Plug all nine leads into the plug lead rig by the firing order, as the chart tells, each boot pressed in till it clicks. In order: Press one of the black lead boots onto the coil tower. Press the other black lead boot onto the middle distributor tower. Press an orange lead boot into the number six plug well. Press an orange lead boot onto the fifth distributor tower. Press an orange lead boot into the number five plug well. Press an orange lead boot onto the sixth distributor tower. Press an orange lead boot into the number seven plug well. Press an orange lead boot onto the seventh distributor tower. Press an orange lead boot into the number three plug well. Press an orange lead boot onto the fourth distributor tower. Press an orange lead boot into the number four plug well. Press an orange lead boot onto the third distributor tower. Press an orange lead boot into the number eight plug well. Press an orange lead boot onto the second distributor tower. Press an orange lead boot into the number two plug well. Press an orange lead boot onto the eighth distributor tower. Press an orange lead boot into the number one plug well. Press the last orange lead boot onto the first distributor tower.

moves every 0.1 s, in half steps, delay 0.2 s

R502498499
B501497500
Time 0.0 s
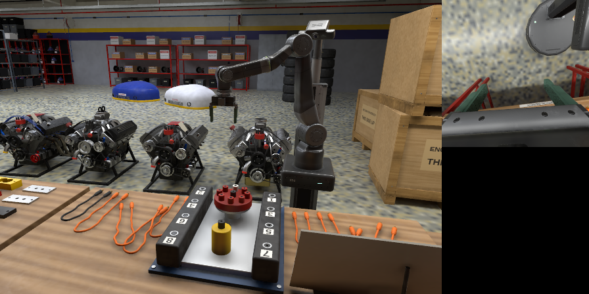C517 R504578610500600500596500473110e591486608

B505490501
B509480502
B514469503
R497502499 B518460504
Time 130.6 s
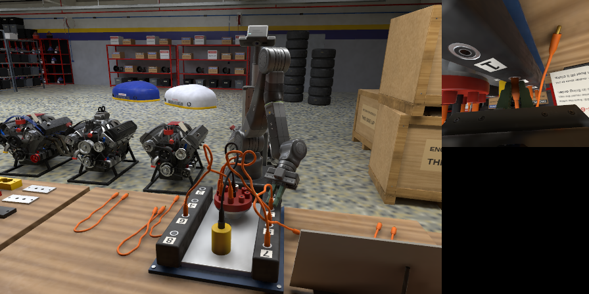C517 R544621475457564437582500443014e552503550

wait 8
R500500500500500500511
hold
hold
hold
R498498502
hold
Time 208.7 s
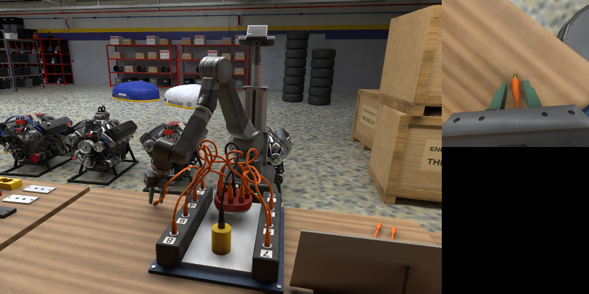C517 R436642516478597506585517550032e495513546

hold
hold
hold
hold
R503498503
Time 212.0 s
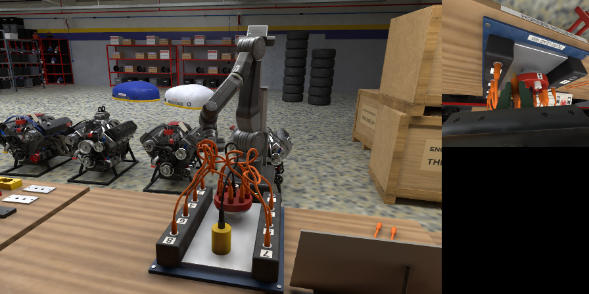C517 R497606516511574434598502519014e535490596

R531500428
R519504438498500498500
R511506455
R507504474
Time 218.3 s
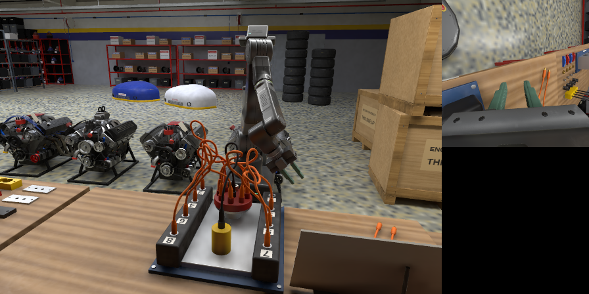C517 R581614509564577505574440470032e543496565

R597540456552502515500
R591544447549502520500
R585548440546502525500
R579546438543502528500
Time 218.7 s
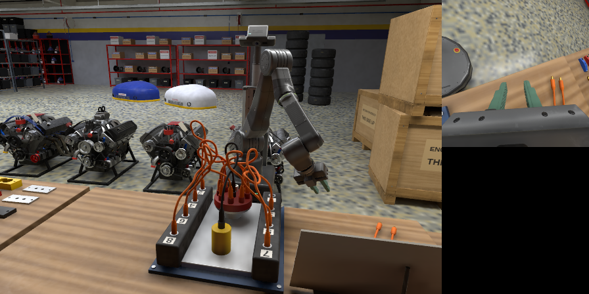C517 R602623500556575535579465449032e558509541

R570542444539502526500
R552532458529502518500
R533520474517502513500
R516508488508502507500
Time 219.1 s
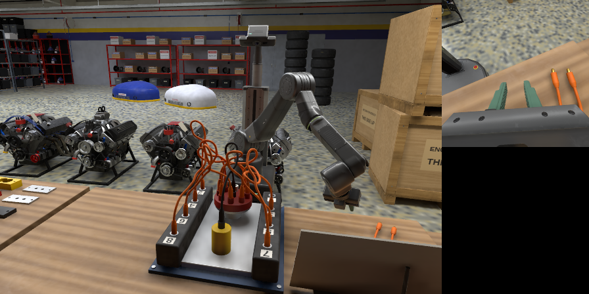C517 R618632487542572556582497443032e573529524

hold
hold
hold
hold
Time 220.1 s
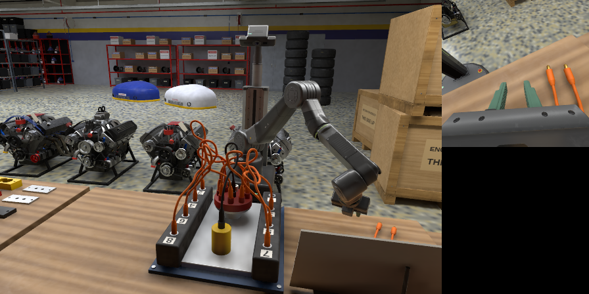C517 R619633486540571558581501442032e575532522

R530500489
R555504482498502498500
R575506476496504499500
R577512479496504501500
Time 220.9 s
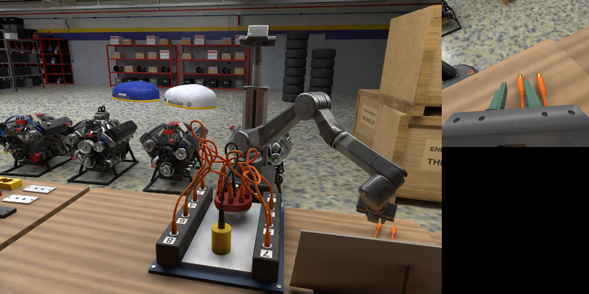C517 R641639479541572555580500440032e586544519

R503518505
R501508504
hold
R498498502
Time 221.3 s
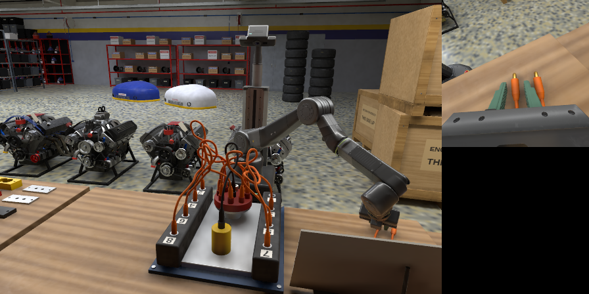C517 R643643480542572555580500440032e587547518

hold
R498498502500500500468
hold
hold
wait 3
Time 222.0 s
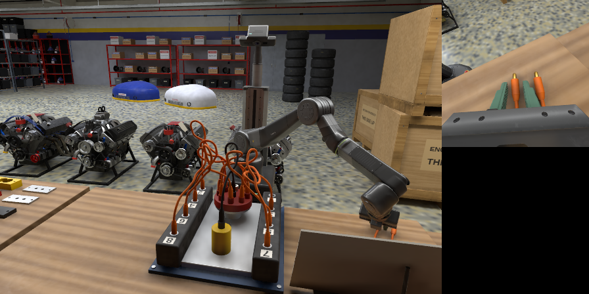C517 R643643480542572555580500440015e587547518

R498496502
R498482502497500503500
R497464503493500506500
R490442508488500509500
R479430515482500512500
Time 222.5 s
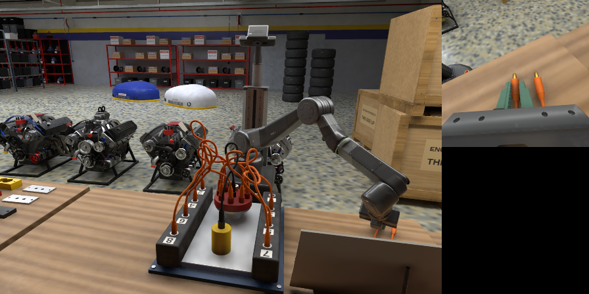C517 R642641480541574554580500440014e587543520

R458434534475498518500
R439446550470498523500
R423458560465500526500
R412466566461498529500
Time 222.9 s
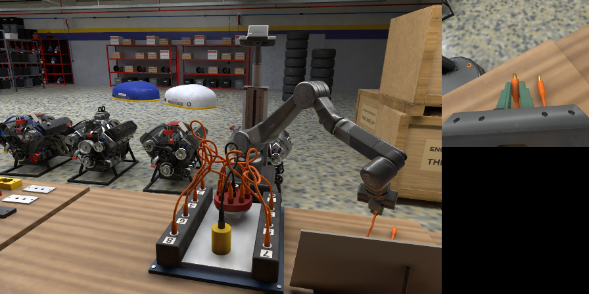C517 R636628485532585542580499440014e582524534

R409466569461498529500
R411466569461498529500
R410468565461498529500
R406468557461500529500
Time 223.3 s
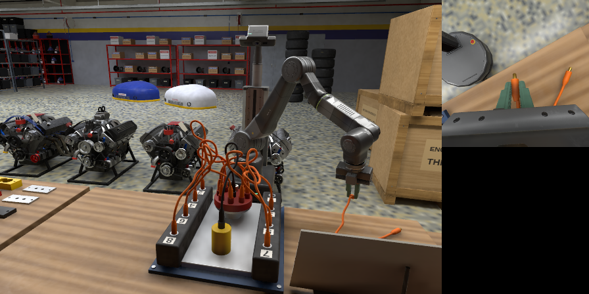C517 R617620499514598516581499441014e572505557

R403472542461500529500
R400476528462500531500
R397480514462500531500
R395482507459498529500
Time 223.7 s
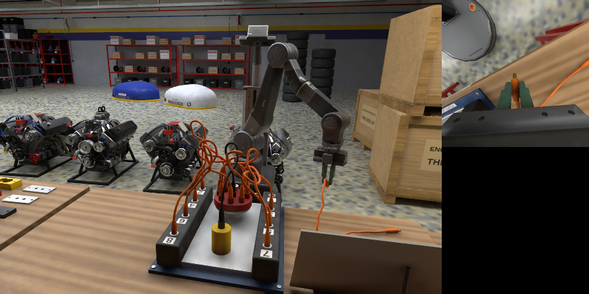C517 R597614509493599487581499442014e560495576

R394482503459498529500
R394482503461500529500
R400484499463500527500
R407488496466500524500
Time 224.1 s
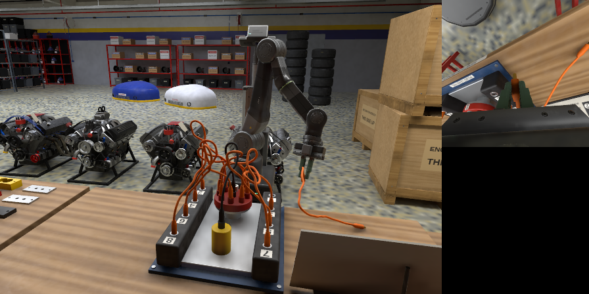C517 R574610511472587460582500443014e552492584

R423500486475500518500
R439514474482500512500
R458526466
R470530464
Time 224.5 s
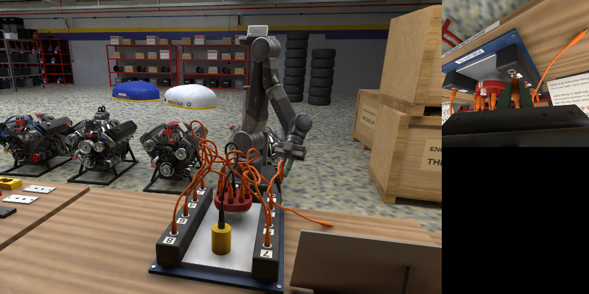C517 R556609509460571443582500443014e550492582

R477524470
R486514481500498500500
R492506493
hold
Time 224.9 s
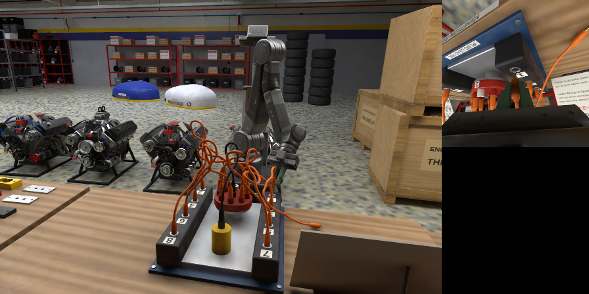C517 R550615502459570441582500443014e552495573

hold
R500498500
hold
hold
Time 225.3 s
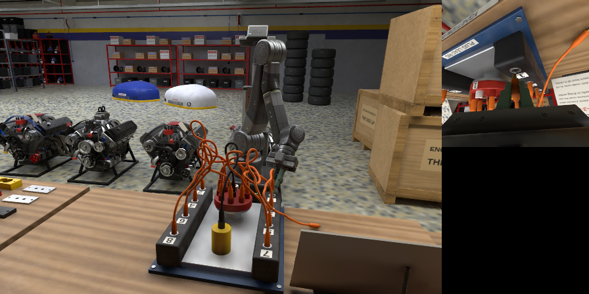C517 R549615501459570441582500443014e552495572

R500500500
hold
R500498500
R500498500
hold
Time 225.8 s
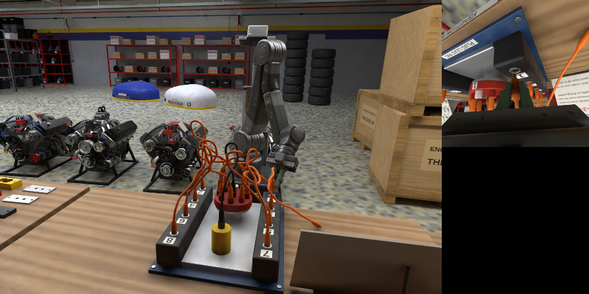C517 R549615501459570441582500443014e552495572

hold
hold
hold
hold
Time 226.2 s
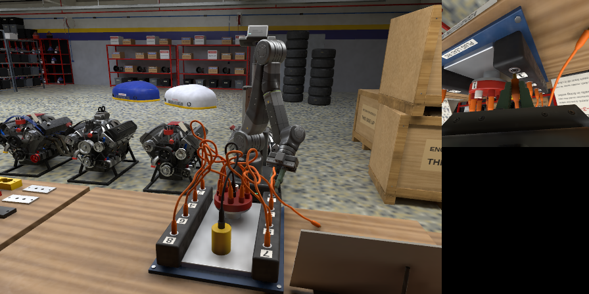C517 R550615501459570441582500443014e552495572

hold
hold
hold
hold
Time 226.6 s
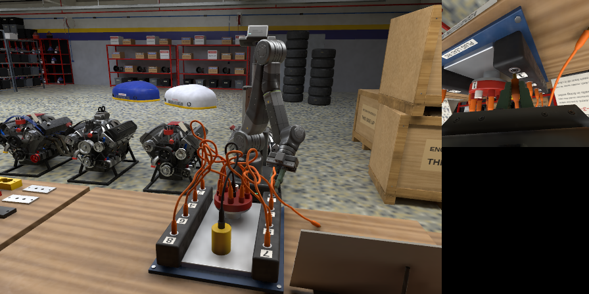C517 R550615501459570441582500443014e552495572

R498502500498500500500
R498508498
R500510498498500500500
R500510498
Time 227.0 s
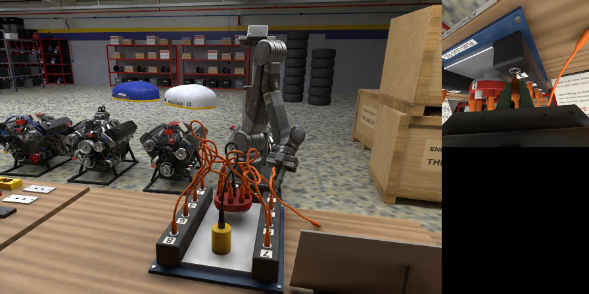C517 R549616501459569440582500443014e553495571

R498510500
R498510500
R498510500
R498512500
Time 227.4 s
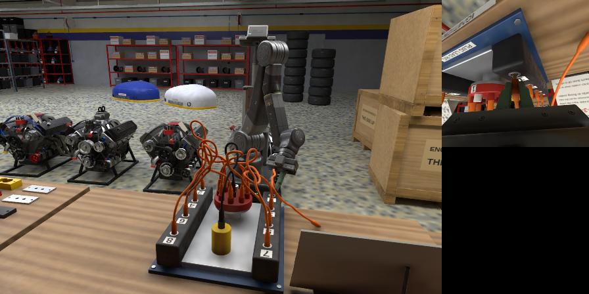C517 R549618501459569440582500443014e554496568

R498514500500500500500
R498514500
R500516500
R498520500
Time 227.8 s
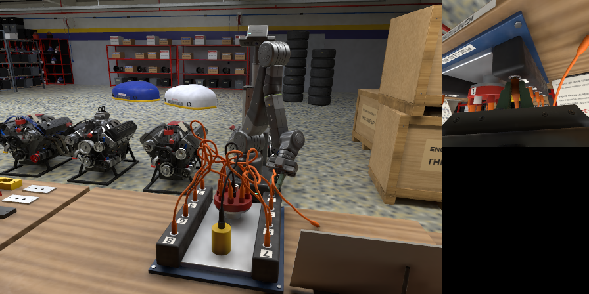C517 R549620501459568439582500443014e555497565

R498520498
R498520500
R498526498
R500500498502500500500
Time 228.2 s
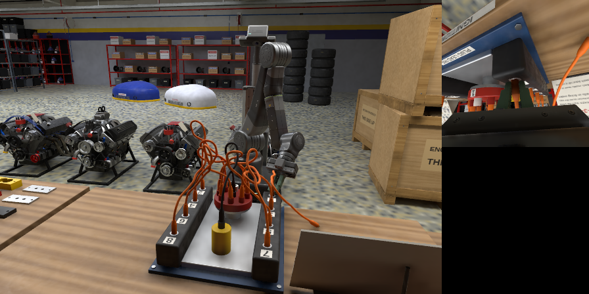C517 R549621501458567439582499443014e556498563

hold
hold
hold
hold
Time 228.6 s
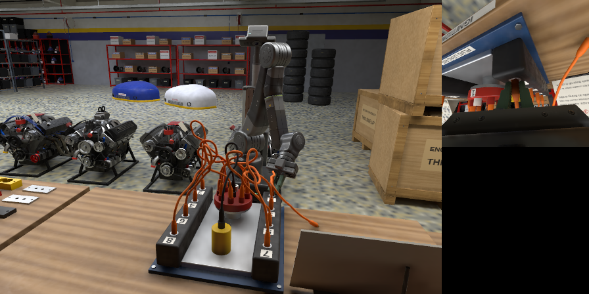C517 R549621501458567439582500443014e556498564

hold
R498502500502500498511
hold
hold
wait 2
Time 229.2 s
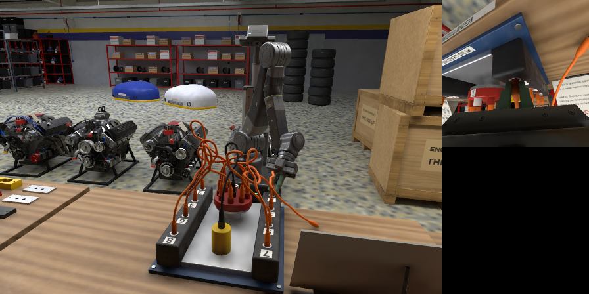C517 R549621501459568440582500443014e555498564

hold
R500498500
hold
hold
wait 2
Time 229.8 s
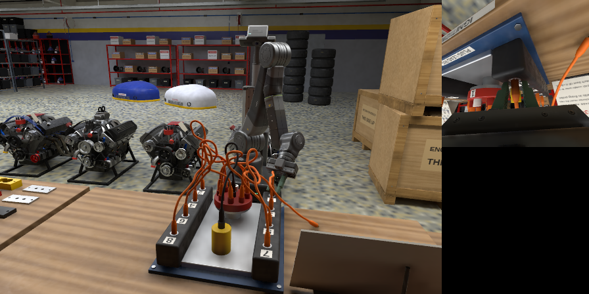C517 R549621500459568440582500443025e555498564

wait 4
R507492513
R516482525
R527466539502500498500
R535458548503502495503
R538460541510506488500
R536470523518510478505
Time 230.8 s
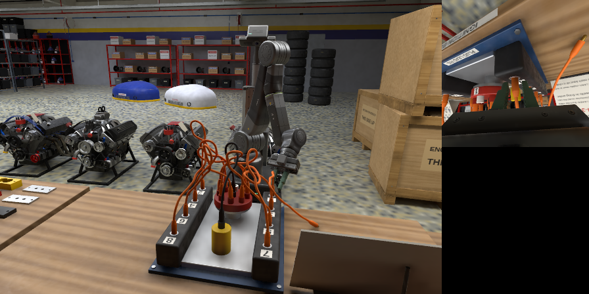C517 R554616507459569440582499443025e554494577

R533480503524514468500
R532490489526516461500
R531502483528516459500
R531514483528516459500
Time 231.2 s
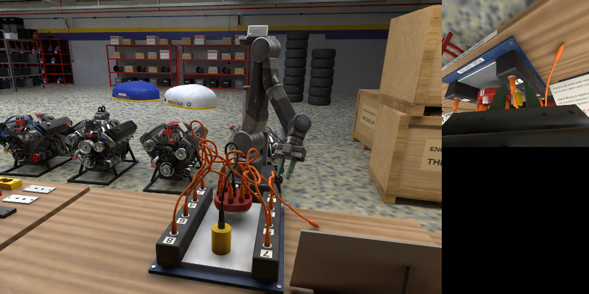C517 R562610510469583454576492436030e547492586

R532530485529516457500
R532544485529516457503
R532550485528516459500
R532550487525516464500
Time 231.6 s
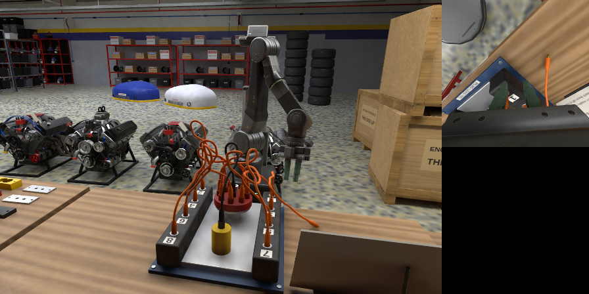C517 R569615507495597476564485425030e549493579

R525540491518512471500
R517526492514508479500
R507512496
hold
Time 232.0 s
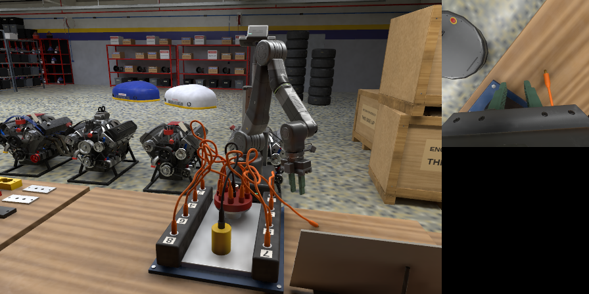C517 R575625504517598491552484416033e552496566

hold
hold
hold
hold
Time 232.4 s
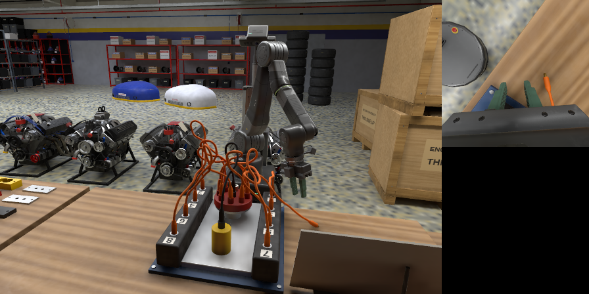C517 R576626503519598493551484416033e552497566

R497500503
R497500505
hold
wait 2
R505504487
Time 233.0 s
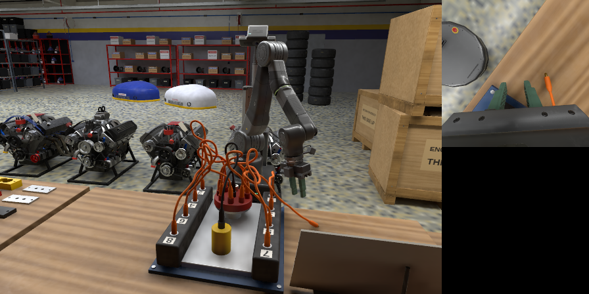C517 R576626504519598493551484416033e552497566

R512510469502500498500
R523520444
R532528423
R533536417
R527540425500498498500
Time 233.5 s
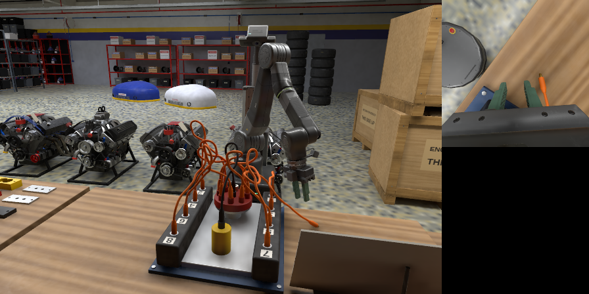C517 R580629495520598494551484415033e557502555

R513540446
R501540467498500498500
R494530483
R494520491
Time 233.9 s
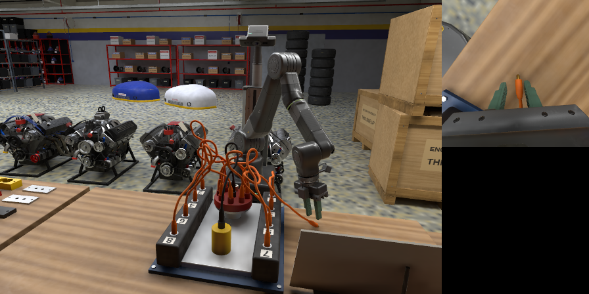C517 R584638480521598494552484416033e562510541

hold
hold
R498498502
hold
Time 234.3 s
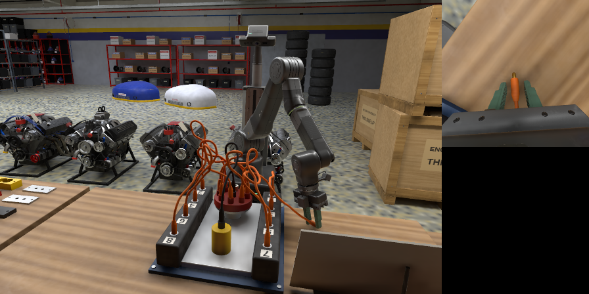C517 R584642478521598494551483416033e562512539

R498498502500500500467
hold
hold
hold
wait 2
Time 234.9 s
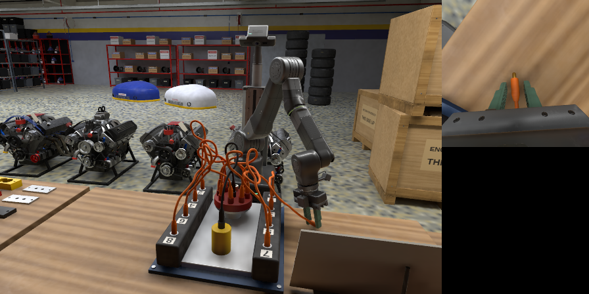C517 R584642478521598494551483416015e562512539

R500496502
R504476507498498502500
R504454518495498507500
R496440536491496514500
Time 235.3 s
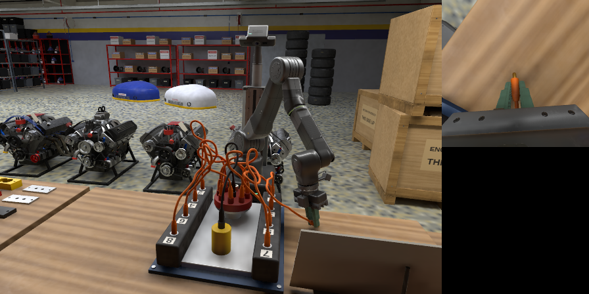C517 R584640478520598493552484416014e562511541

R485436552486492519500
R466442571481488527500
R449452585479488533500
R440458593477486534500
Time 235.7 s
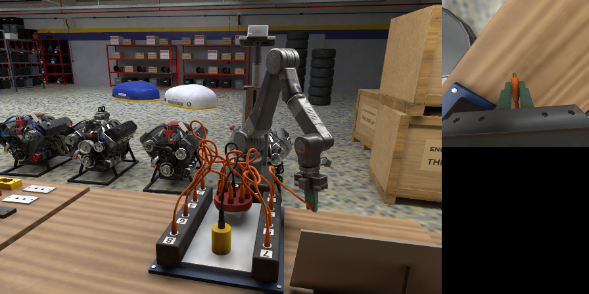C517 R581628489507599484559483421014e560501558

R439460595477486534500
R439460595477486536500
R438460589477486536500
R429462571478488531500
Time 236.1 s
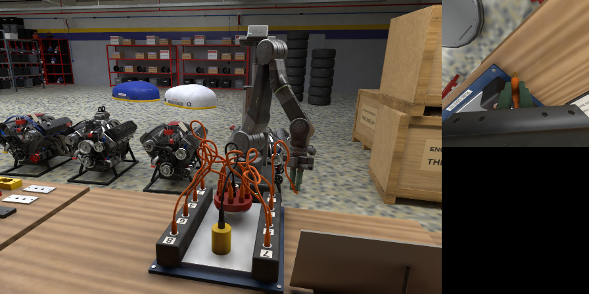C517 R568619510484593467571487431014e551493580

R420464546480490529500
R408470512485492524500
R398474483488494521500
R392476466488494519500
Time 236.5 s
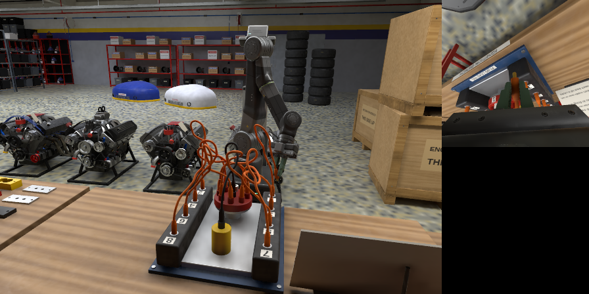C517 R551611520469582451579493438014e540490594

R393476460487494517500
R398480457489496515500
R410484452492496512500
R428494450495496507500
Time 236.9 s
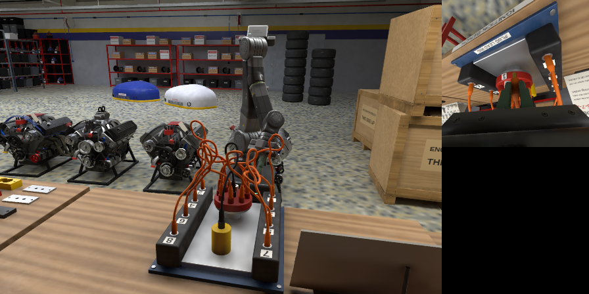C517 R528606512462573444582498442014e536490596

R444502449
R462504455498500502500
R474504467
R488502482
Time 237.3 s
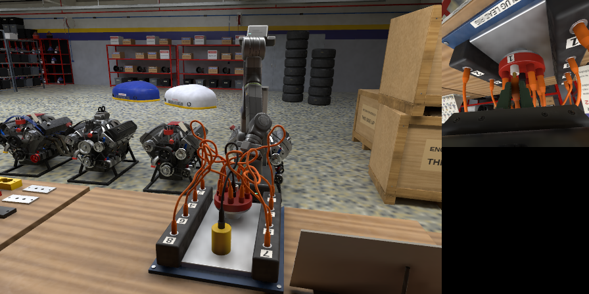C517 R516606502460571442583501444014e536491588

hold
hold
hold
hold
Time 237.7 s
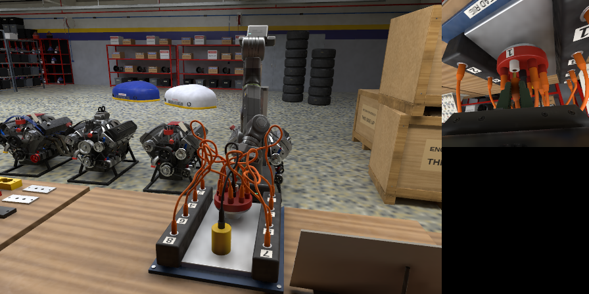C517 R514606499460570441583501444014e535491586

hold
R502500500
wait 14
R500504498498502498500
R498508498496502499500
R498510500
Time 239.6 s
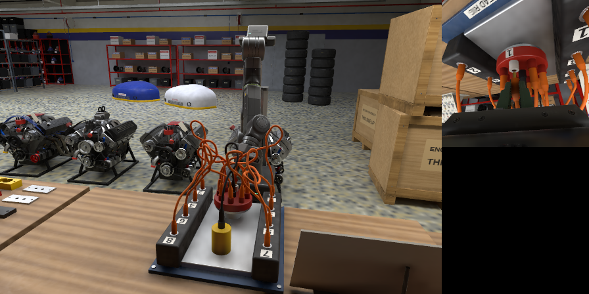C517 R514606499460570441583500444014e535491585

R500508500
R500510500
R500512500
R500514500
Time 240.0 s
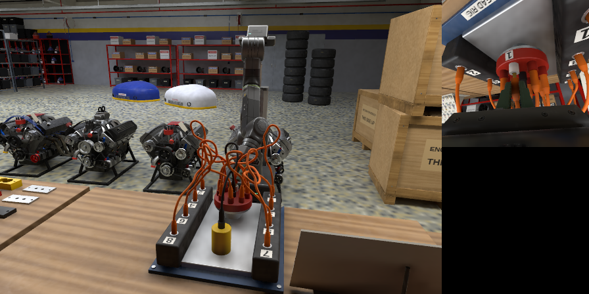C517 R514608499459569441582499443014e534491582

R500514498
R500516500
R502518500
R502522498
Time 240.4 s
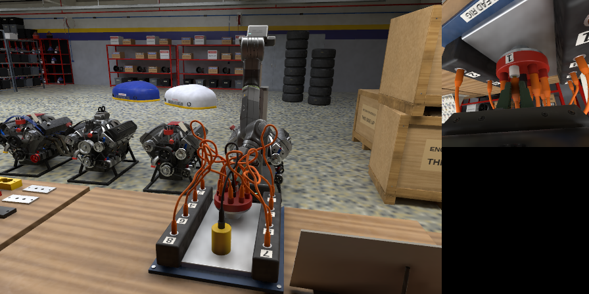C517 R514610499459569440582499443014e534492580

R500520498
R500524498
R500528498
R500502498503500497500
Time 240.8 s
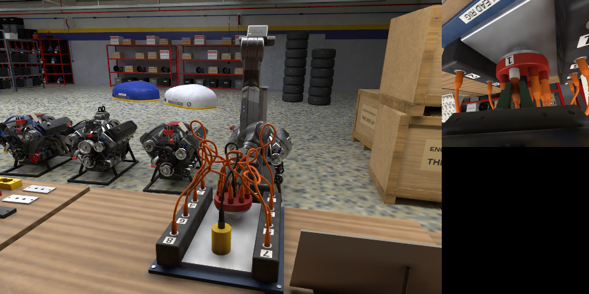C517 R514611499458567439582499443014e533492577

hold
hold
hold
hold
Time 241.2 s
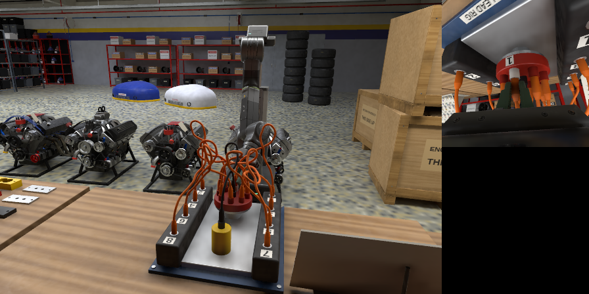C517 R514611499459568440582499443014e534492579

hold
R500500500
hold
hold
hold
R500500500500500500511
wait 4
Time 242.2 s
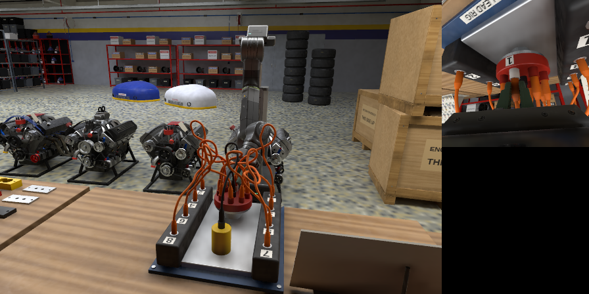C517 R514611499459568440582500443014e534492579

hold
R503498503
R509492512502500498500
R520480524
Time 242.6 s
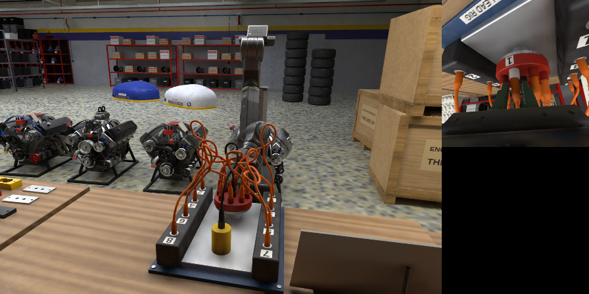C517 R514611499459569440582499443025e534492579

R535466539
R549460545500502500503
R561468534500506500500
R570478520502510500506
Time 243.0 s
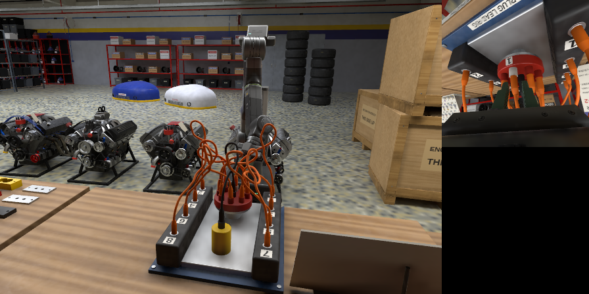C517 R522605507459569440582499443025e536490593

R587486504503514497500
R607496491503518497504
R621502482503520497500
R624504479503520497504
